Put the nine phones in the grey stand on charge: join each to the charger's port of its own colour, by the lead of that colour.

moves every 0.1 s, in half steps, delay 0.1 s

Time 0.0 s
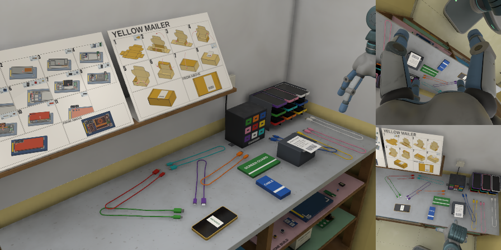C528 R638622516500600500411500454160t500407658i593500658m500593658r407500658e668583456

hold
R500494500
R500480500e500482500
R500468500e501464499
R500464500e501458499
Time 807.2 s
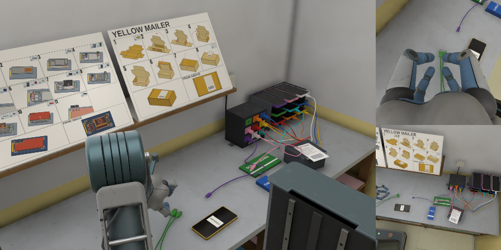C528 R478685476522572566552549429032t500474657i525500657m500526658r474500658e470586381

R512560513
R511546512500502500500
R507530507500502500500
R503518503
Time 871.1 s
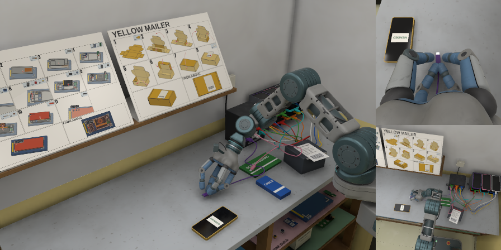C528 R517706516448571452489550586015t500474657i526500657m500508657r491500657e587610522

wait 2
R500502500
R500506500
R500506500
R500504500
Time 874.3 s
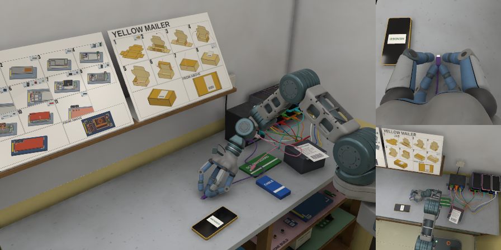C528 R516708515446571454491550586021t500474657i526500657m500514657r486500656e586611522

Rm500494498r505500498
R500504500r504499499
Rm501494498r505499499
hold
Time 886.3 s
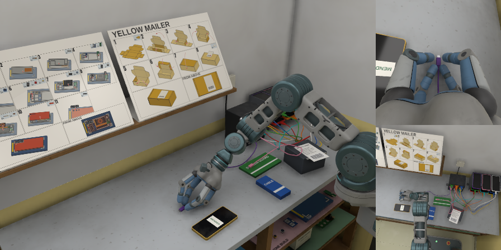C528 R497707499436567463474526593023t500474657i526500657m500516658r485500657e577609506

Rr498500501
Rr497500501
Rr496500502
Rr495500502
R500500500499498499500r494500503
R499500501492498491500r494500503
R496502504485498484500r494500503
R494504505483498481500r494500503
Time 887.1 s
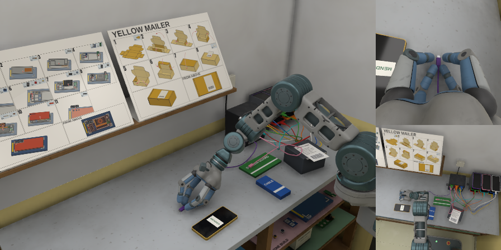C528 R497707499438568461474529592023t500474657i526500657m500516658r484500658e577610507

R494504505480500480500r494500502
R493506504480500480500
R493508504481500479500
R494508500r494500501
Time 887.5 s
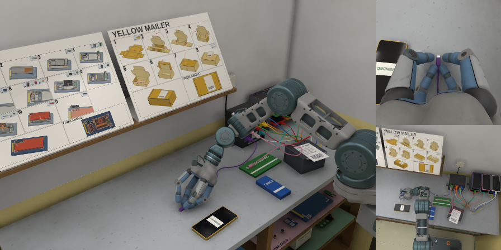C528 R496708500449570450480546586023t500474657i526500657m500516657r484500657e574618513

R496510498496500496500
R497512497
Rm500502501r493500503
R497510497m500504502r493500504
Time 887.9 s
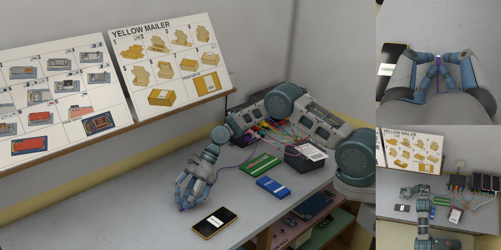C528 R496708500452570448481550584021t500474657i526500657m500514656r485500656e573619514

Rm500506503r496500504
Rm500508504r497500503
Rm500509505r497500503
hold
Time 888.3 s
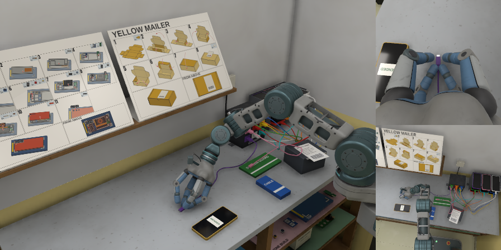C528 R496708500452570448481550584021t500474657i526500657m500514656r486500656e573619514

hold
Rm500484492r516500492
Rm500483492r517500492
Rm500485493r515500493
Rm501489495r511499495
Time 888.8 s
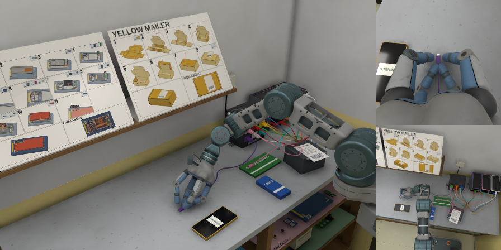C528 R496709500452571448482550585017t500474657i526500657m500510656r490500656e573620514

Rm501490495r510499495
Rm501491495r509499495
Rm501491495r509499495
Rm501492495r508499495
Rm501492496r508499496
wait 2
Rm500485490r515500490
Rm500484489r516500489
Rm500484490r516500490
hold
Rm500485491r515500491
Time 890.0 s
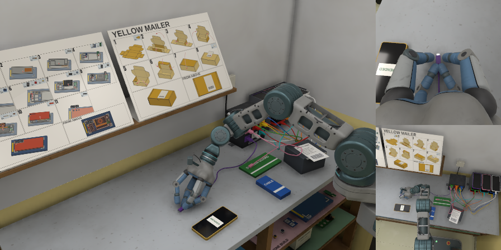C528 R495709500452571448482550585016t500474657i526500657m500510656r491500656e573620513

hold
hold
hold
hold
hold
Rm500484491r516500491
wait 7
R499500496
R499496496
R499492496
R499488499
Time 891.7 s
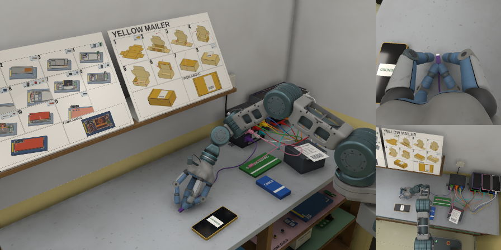C528 R495709499452571448482550585017t500474657i526500657m500510656r491500656e573619513

R500488500
R500492500r515500491
hold
Rm500485491
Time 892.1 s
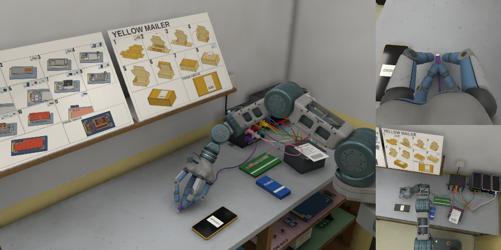C528 R495706499452571448482550585017t500474657i526500657m500510656r490500656e574618513

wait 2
R507482507500502500500
R516464515
R524448521500504500500
R529442527500510500500
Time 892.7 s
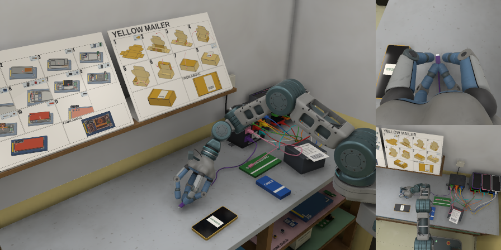C528 R497703501452571448482550585017t500474657i526500657m500510656r490500656e575615513

R538436531500516500500
R548430533499522501500
R553426536499526501500
R556426539499526501500
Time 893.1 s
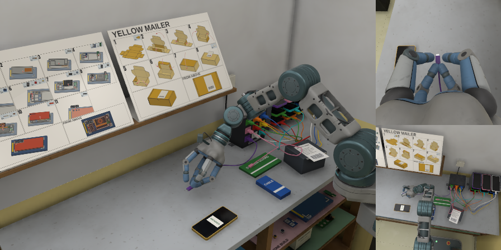C528 R505689508445570454492550586017t500474657i526500657m500510656r490500656e585602511

R556426539499526501500
R556424539497526500500
R554424537497528500500
R553426539499528501500
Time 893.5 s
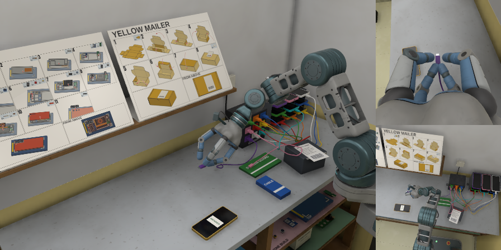C528 R516673516436569465509551586017t500474657i526500657m500510656r490500656e599588505

R554428540500528500500
R556432539500528500500
R557438538499526501500
R557442538499526501500
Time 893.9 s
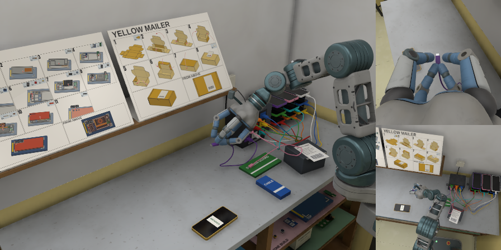C528 R528658525430568480526551582017t500474657i526500657m500510656r490500656e611580494

R557446540500528500500
R557450538500528500500
R557452535500528500500
R559452539500528500500
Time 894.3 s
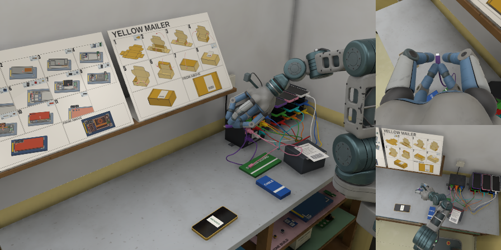C528 R540646533426568494542552574017t500474657i526500657m500510656r490500656e619576485

R559452539500528500500
R557452538500528500500
R557454538500528500500
R559454539500526500500
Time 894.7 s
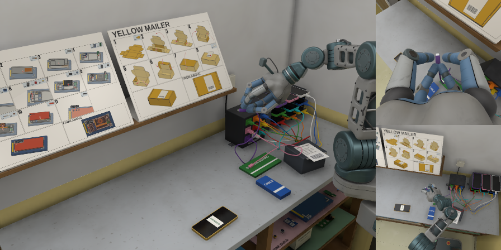C528 R553635542427567510556552564017t500474657i526500657m500510656r490500656e622575476

R561458542500526500500
R565462546500528500500
R570470552500528500500
R574480557500526500500
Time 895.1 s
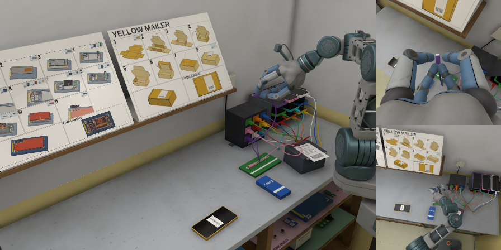C528 R566626551430567525568552551016t500474657i526500657m500510656r490500656e623576472

R576490561499524501500
R577498563500524500500
R577502563500522500500
R576504561500520500500
